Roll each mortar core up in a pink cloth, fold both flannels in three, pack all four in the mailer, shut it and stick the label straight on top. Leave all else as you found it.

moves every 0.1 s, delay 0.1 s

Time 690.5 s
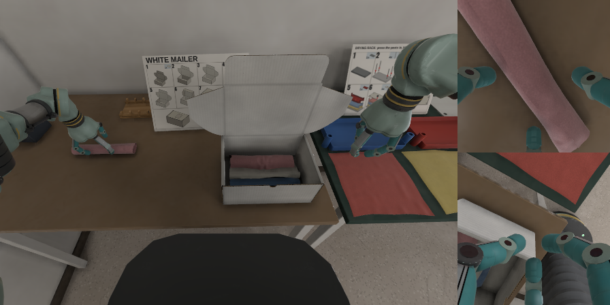C551 R588603333500600500500500400020t500482647i516509646m484509646e631558279 L375648377500599516496484599085t500551647i544475647m456475647e388569300 E500550

L501510498499500500500
L500508498499500500500
L501506498499500500500
hold
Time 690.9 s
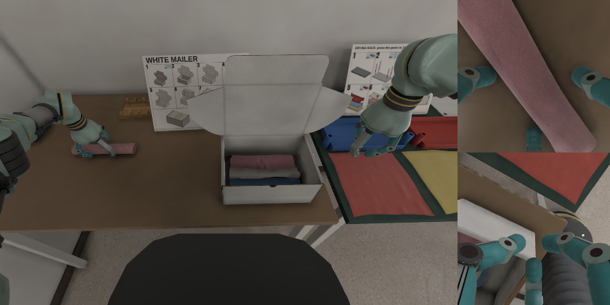C551 R588603333500600500499500400020t500482647i516509646m484509646e631558279 L375652377500599515497485599085t500551647i544475647m456475647e391572303 E500550

hold
hold
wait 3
L501498497
hold
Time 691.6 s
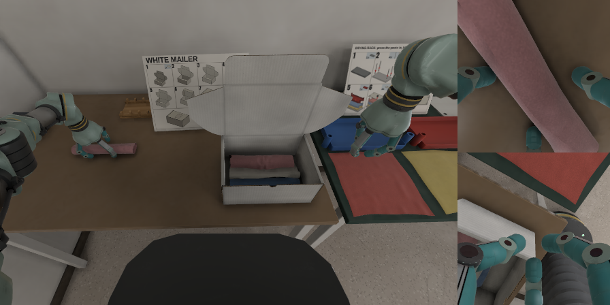C551 R588603333500600500500500400020t500482647i516509646m484509646e631558279 L375653377500599514497486599085t500551647i544475647m456475647e393573303 E500550

hold
hold
Lt500488501i491505500m509505500
Lt500495503
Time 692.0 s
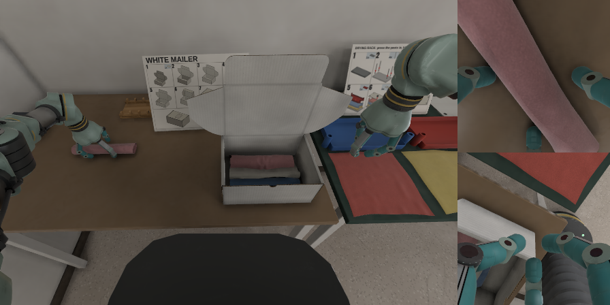C551 R588603333500600500500500400020t500482647i516509646m484509646e631558279 L375653377500599514497486599085t500550647i544475647m456475647e392573303 E500550

Lt500495503i491505500m509505500
Lt500495503i494503500m506503500
Lt500493502
Lt500491501i498501500
